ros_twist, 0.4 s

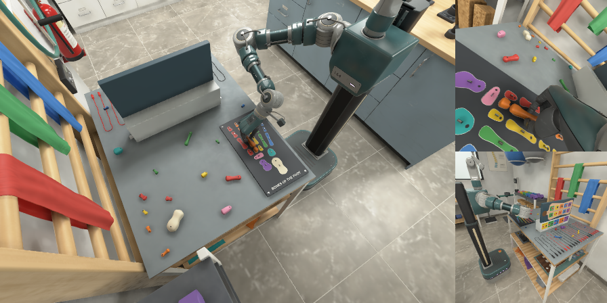R 501 -90 826, 1 1 -100, 99 -14 1, 0, tips 14 36 123, 17 57 125, 7 45 63, -10 43 56, -22 42 51. Base. Camera 878 310 1692, -26 -41 -88, -82 58 -2

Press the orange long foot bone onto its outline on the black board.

twist: {linear: {x: 0.004, y: 0.002, z: 0.026}, angular: {x: 0.01, y: -0.02, z: 0.00}}
gripper: {position: 0.003}
thumb: {thumb_x: -0.005, thumb_y: -0.030, thumb_z: 0.008}
index: {index_x: -0.003, index_y: 0.029, index_z: 0.009}
middle: {middle_x: 0.000, middle_y: 0.000, middle_z: 0.000}
ring: {ring_x: 0.000, ring_y: 0.000, ring_z: 0.000}
little: {little_x: 0.000, little_y: 0.000, little_z: 0.000}
cmd_vel: {linear: {x: 0.000, y: 0.000}, angular: {z: 0.000}}
